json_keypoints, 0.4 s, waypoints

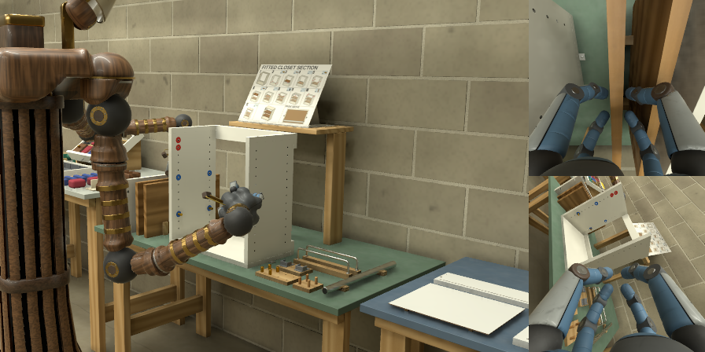R 480 -323 329, 51 86 0, 80 -48 36, 28, tips 0 -24 179, 24 0 179, 0 24 179, -24 0 179. L 684 579 221, 0 0 -100, -86 50 0, 49, tips 0 35 179, 35 0 179, 0 -34 179, -35 0 179. Base. Camera -459 -1976 726, 52 84 -16, 85 -52 2
{"right": {"points": [418.5, -426.4, 329.1, 461.0, -312.0, 320.6, 499.4, -335.0, 337.9], "thumb": [0.0, -23.8, 179.2], "index": [23.9, 0.4, 178.9], "middle": [-0.2, 23.8, 178.5], "ring": [-23.9, 0.2, 178.7]}, "left": {"points": [683.5, 578.8, 340.9, 653.9, 596.3, 220.8, 713.7, 561.5, 220.9], "thumb": [0.0, 34.6, 178.7], "index": [34.8, 0.0, 178.9], "middle": [0.0, -34.2, 178.6], "ring": [-34.6, -0.2, 178.9]}, "base": [0.0, 0.0, 0.000]}

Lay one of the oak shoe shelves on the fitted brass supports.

{"right": {"points": [418.3, -426.4, 329.2, 460.9, -312.0, 320.7, 499.3, -335.1, 338.0], "thumb": [0.0, -24.4, 178.4], "index": [23.7, 0.4, 178.8], "middle": [-0.2, 24.6, 179.2], "ring": [-23.7, 0.2, 178.1]}, "left": {"points": [683.6, 579.4, 341.1, 658.1, 594.4, 221.1, 709.6, 564.5, 221.2], "thumb": [0.0, 29.6, 178.7], "index": [29.8, 0.0, 178.9], "middle": [0.0, -30.2, 178.6], "ring": [-29.7, -0.3, 178.9]}}
